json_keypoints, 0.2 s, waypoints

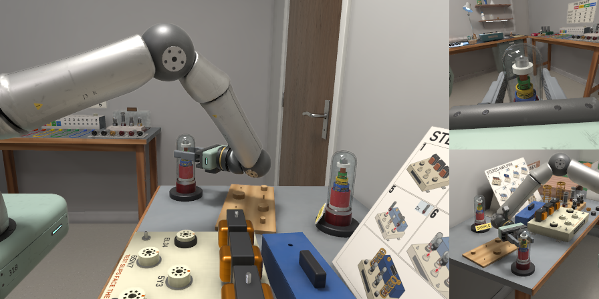R 382 384 934, -87 50 1, 50 87 0, 54. Camera 458 -465 1125, 5 98 -21, 100 -4 2
{"arm": {"points": [486.0, 324.7, 933.1, 363.6, 352.5, 933.9, 400.4, 416.5, 933.9]}}

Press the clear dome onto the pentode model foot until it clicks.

{"arm": {"points": [486.1, 324.6, 933.1, 357.7, 342.0, 933.9, 406.5, 426.8, 934.0]}}
